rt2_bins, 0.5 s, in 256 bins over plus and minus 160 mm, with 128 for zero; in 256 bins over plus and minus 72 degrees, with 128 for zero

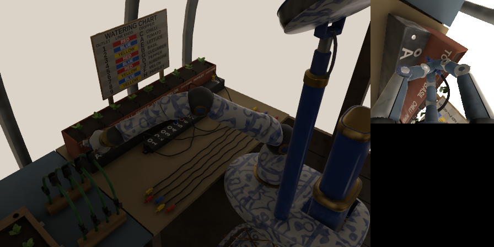R 677 400 117, 77 1 -63, 63 -8 77, 2, tips 0 -3 143, 10 5 146, -12 4 145. Base. Camera -322 887 1037, 55 -57 -62, -73 -68 -1

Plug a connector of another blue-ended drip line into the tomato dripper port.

0 130 127 122 125 127 129 251 128 128 128 128 128 128 128 128 128 128 128 128
